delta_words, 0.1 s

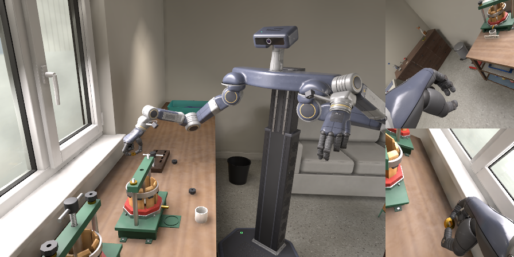R -299 550 1229, -1 100 0, -82 -1 -58, 10, tips 17 29 106, 18 64 108, 6 45 64, -10 42 58, -22 40 53. L 422 331 763, 0 100 0, 56 0 83, 16, tips 15 -31 125, 24 -63 125, 6 -63 125, -10 -41 66, -21 -39 60. Base. Camera 735, 0 31 95, 100 -1 0

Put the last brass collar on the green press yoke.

R right 24 up 26 near 40 cw 1 close 4t500502499i500496498m500500500r500499501l500500500 L right 0 tipaway 0 open 1t500499500i500500500m500499500r500500500l500500500 B500500500
